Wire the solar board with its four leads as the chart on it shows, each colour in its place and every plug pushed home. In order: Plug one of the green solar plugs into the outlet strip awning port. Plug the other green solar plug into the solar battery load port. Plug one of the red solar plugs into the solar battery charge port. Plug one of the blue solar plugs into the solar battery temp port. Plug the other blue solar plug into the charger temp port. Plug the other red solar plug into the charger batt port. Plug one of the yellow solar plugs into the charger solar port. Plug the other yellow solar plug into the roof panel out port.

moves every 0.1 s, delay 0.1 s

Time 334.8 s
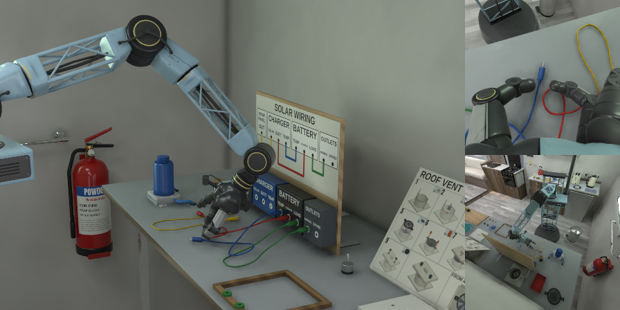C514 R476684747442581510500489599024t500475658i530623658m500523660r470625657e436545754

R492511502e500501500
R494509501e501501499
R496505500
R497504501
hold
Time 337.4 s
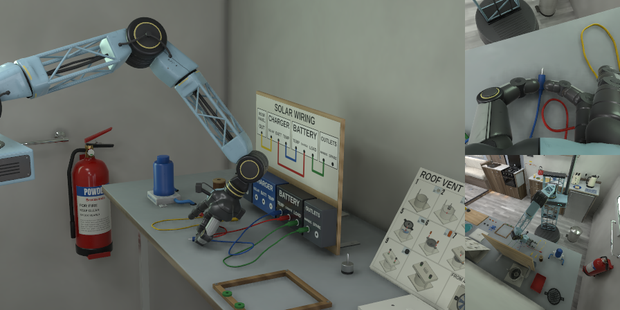C514 R472688748443581510500488599006t500482658i530609669m500512660r470614666e436546754

Rt500508496m500487493r500492505
Rt500509495i500496502m500486492r500492505
Ri500496502m500485491
Rt500510495i500496502m500484491r500492505
Ri500496502r500492505
hold
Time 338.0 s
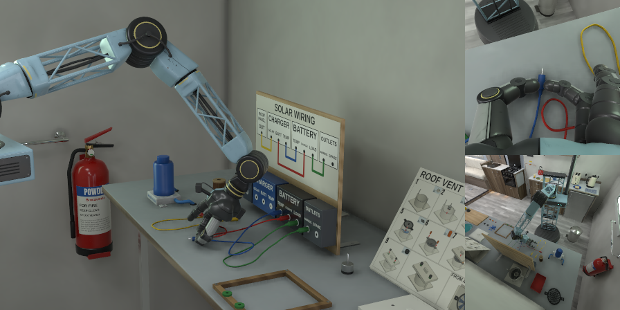C514 R472688748443581510500487599006t500483658i530602673m500512660r470612667e436546754

Ri500496502r500492505
Rt500510494i500507496r500507495
Ri500509495r500509494
hold
Ri500509494r500508493
Ri500509494r500503497
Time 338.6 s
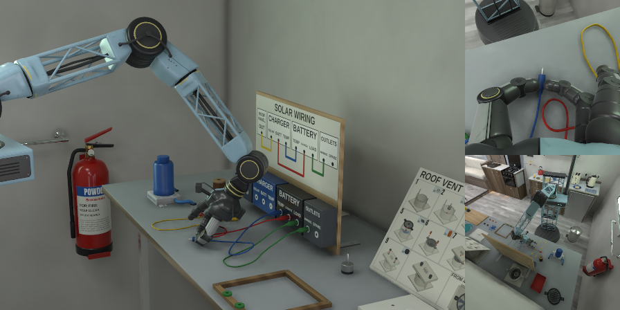C514 R472688748443581510500488599006t500483658i530608670m500512661r470621660e436546754

Ri500509494r500503497
Ri500509494r500503497
Ri500507495r500503497
hold
hold
